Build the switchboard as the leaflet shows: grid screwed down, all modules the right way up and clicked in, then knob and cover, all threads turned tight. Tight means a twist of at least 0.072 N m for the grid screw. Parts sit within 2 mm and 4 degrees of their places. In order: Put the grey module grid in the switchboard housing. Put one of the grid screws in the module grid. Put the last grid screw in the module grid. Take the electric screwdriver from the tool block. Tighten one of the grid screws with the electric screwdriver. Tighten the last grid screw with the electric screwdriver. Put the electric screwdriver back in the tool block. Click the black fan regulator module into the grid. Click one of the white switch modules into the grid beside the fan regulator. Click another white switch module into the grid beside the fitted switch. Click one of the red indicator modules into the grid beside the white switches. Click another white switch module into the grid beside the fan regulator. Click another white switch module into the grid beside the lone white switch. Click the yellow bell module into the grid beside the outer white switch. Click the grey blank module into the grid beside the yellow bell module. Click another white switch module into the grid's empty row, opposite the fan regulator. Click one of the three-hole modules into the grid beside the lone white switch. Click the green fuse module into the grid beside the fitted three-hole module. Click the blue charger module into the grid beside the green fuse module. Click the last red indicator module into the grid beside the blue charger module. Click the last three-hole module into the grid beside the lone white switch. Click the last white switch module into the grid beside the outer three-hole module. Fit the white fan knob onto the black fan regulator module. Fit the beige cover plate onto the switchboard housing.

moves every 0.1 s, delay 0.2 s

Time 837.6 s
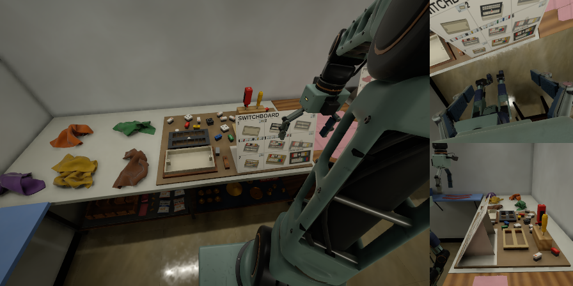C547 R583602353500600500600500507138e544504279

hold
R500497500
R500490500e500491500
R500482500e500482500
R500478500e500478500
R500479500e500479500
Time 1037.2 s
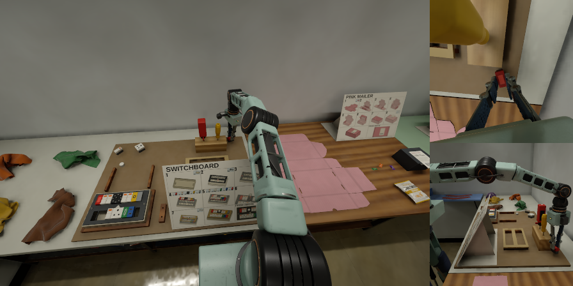C547 R533679435500600500458500591021e542583352

R509495450499515500500
R504497446498517500500
R493497451498516500500
R478498460498517500500
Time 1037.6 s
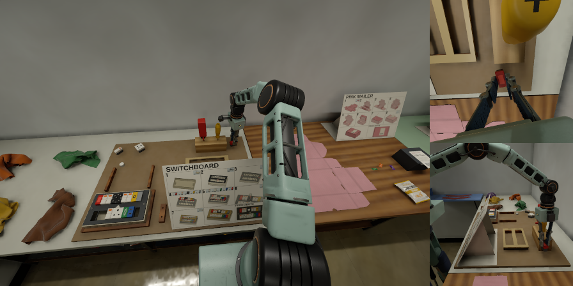C547 R535675418500600501474499597021e550558344

R460498472499517500500
R447498479499517500500
R442497482499517500500
R443497483500516500500
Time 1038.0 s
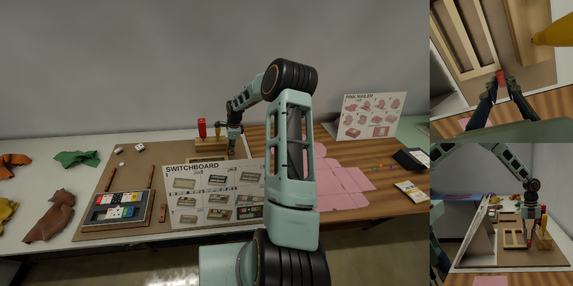C547 R526674401500600500500500600021e544544338

R444497484500516500500
R444497484500517500500
R442496483500517500500
R443496483500517501500
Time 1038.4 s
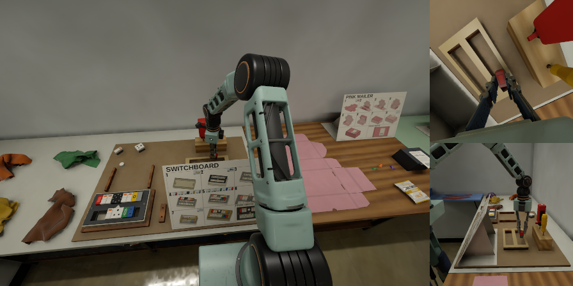C547 R501673394500600500525500597021e528541336

R444497484500516501500
R444498484500516501500
R443497483500517500500
R444496483500517500500
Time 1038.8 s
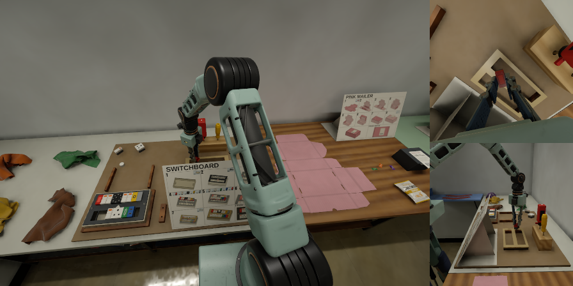C547 R476671386500600500549500587021e512541332

R444496483500517500500
R446497480500517501500
R452497473501517501500
R463497464501517500500
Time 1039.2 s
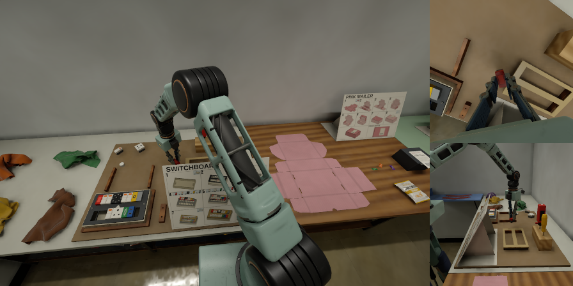C547 R455670380500600499567500574021e496545327

R473496454500516500500
R480496448500516501500
R482496444500517500500
R483496444499517500500
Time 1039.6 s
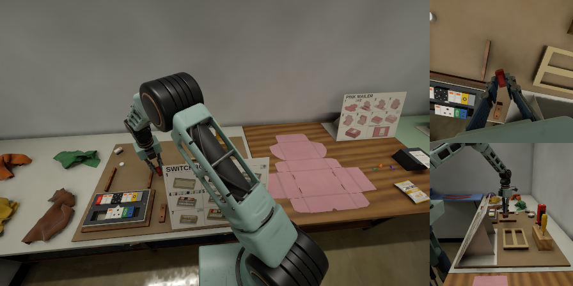C547 R434668364500600500586500551021e485543317

R482497445499517500500
R483498445499517500500
R484499448500515500500
R487503457500513499500
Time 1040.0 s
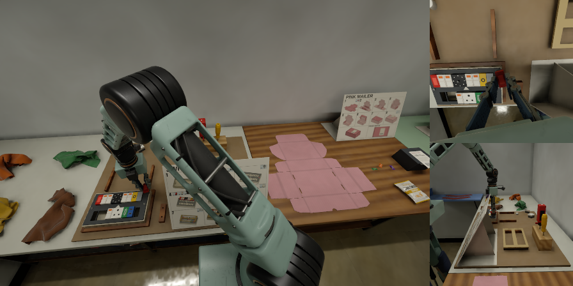C547 R426667339499600500596501527021e479536302

R491510472499508499500
R496512486499504500500
R499508495
R500503499
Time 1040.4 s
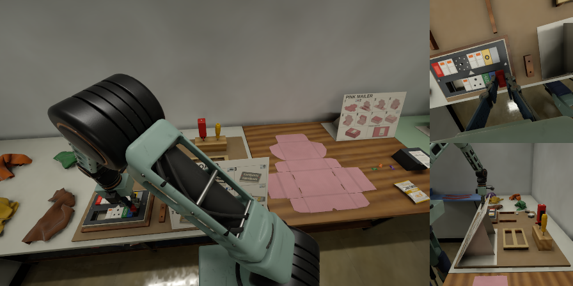C547 R420668321501600500600499509021e474535292

hold
R499501501
hold
R500500500
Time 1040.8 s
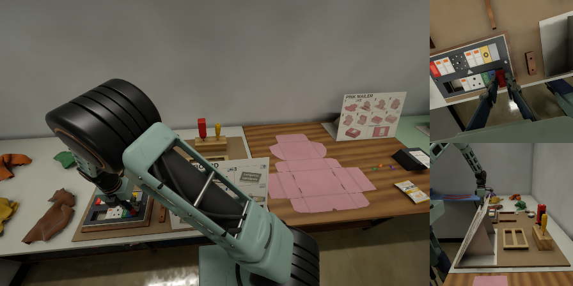C547 R420671319500600499600500507021e473536291

hold
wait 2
R500502500
R500504500500499500500
R500506500
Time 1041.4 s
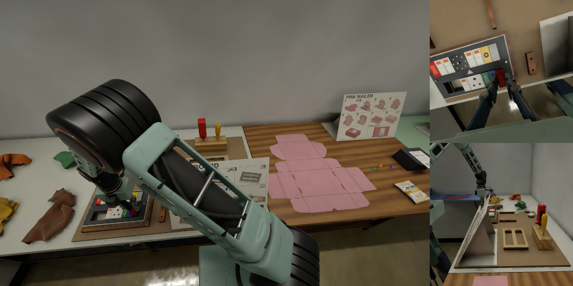C547 R420671320500600499600500508021e473536291

R500506501500499500500
R500506501
R500505500
R500505500
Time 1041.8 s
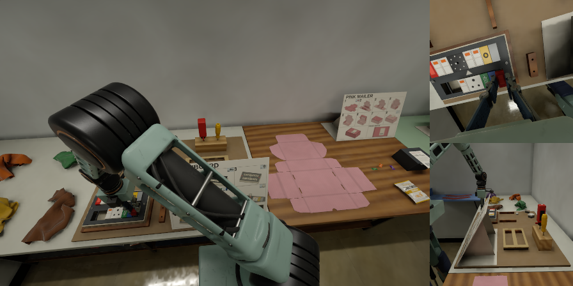C547 R420673320500600499600500509021e472537292

R500506500
R500507500
R500507500
R500506500
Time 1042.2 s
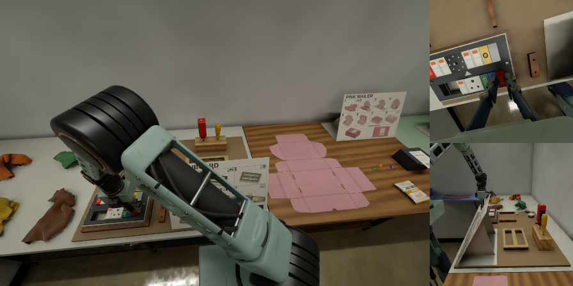C547 R420675320500600499600500509021e471539293

hold
hold
R500500500
hold
hold
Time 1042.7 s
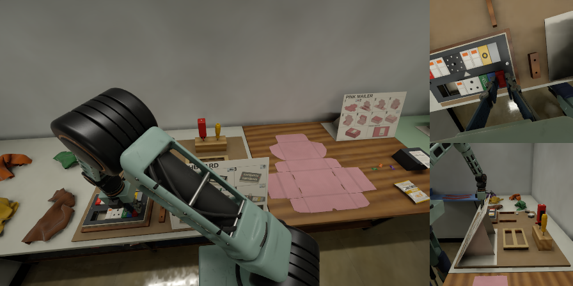C547 R420677320500600499600500509021e471540293

hold
R500500500500500500510
R500500500500500500509
hold
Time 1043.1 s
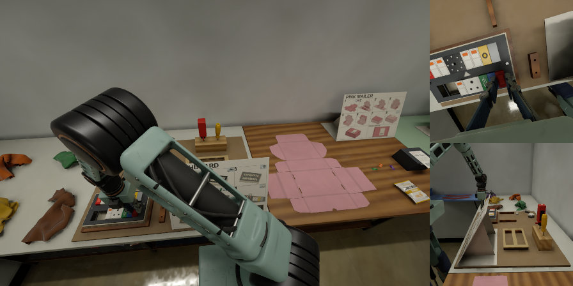C547 R420677320500600499600500509021e471540293

hold
hold
R500496500
R501492500
R507491501
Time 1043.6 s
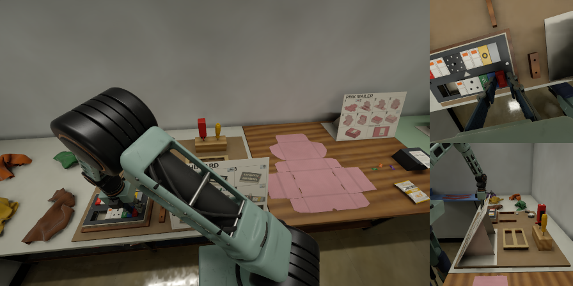C547 R420676320500600499600500509030e471539293

R513494502
R513499502
R509503501
R505503500
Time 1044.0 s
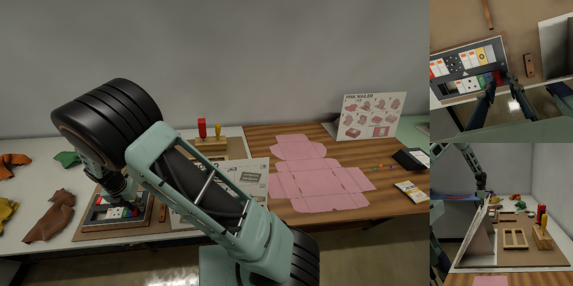C547 R423673320500600500600500509030e474536292

hold
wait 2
R500501500
R500502500
R500504500
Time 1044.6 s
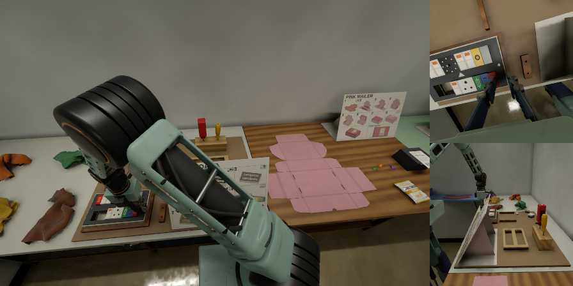C547 R425674320500600499600500509030e474536293

R500505500
R500506500
R500508500
R501510500
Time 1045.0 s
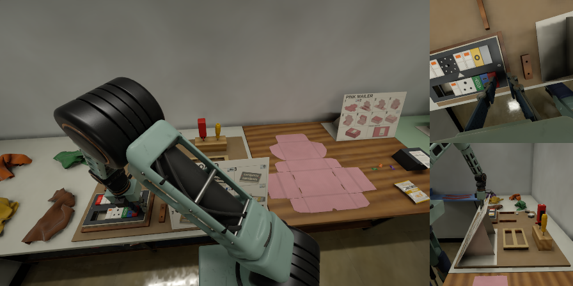C547 R425675320500600499600500509030e474536293

R502511501
R502513501
R499501500500500500500
R502500501500500499500
